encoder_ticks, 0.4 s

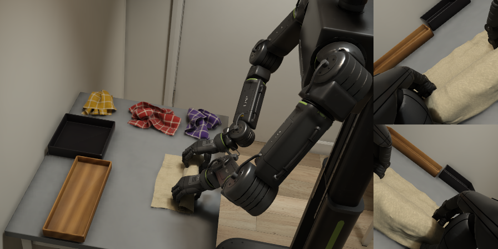R joints 23 25 -94 88 -34 -62 112, 362 -32 25, 24 13 -96, 97 1 24, 32, tips 13 18 104, 18 61 105, 3 66 105, -11 64 102, -23 61 92. L joints 34 34 -103 93 -16 -57 113, 364 94 18, 4 -12 -99, -100 -1 -4, 42, tips 13 -12 104, 17 -66 105, 3 -66 105, -11 -67 102, -24 -62 92. Torso joints 913. Base. Camera 336 1093 1111, 5 -78 -63, -98 -15 11
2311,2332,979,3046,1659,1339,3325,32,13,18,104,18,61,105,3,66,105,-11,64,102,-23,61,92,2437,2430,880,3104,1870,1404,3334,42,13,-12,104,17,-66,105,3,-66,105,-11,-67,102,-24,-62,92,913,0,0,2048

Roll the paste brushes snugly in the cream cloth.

2283,2318,969,3010,1534,1311,3390,19,13,27,102,17,55,104,3,60,105,-11,63,102,-23,59,92,2436,2430,880,3104,1868,1403,3335,26,14,-36,99,17,-53,103,3,-60,104,-10,-65,101,-23,-63,92,912,0,0,2048
